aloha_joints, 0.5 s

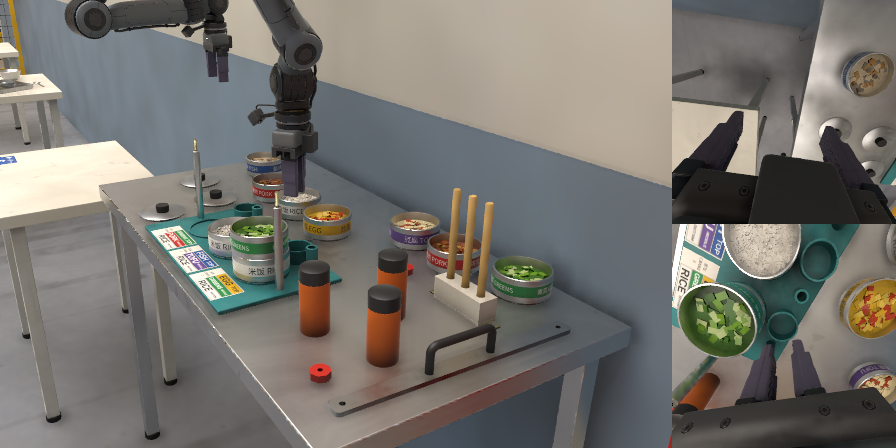R joints -54 75 -3 106 -34 -22 135, 149 -497 164, 0 0 -100, 74 67 0, 22. L joints -29 -5 10 129 4 -99 -14, 257 296 259, 0 0 -100, 0 -100 0, 94. Torso joints 759. Base. Camera -343 -1613 583, 43 82 -38, 89 -46 0
[-0.506, -0.083, 0.170, 2.243, 0.065, -1.731, -0.253, 1.00, -0.949, 1.315, -0.055, 1.843, -0.594, -0.379, 2.351, 0.23, 0.759, 0.000, 0.000, 0.000]

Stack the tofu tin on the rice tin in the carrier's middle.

[-0.506, -0.083, 0.170, 2.245, 0.065, -1.733, -0.253, 1.00, -0.301, 1.079, -0.308, 1.596, -0.938, -0.485, 1.921, 0.23, 0.758, 0.000, 0.000, 0.000]
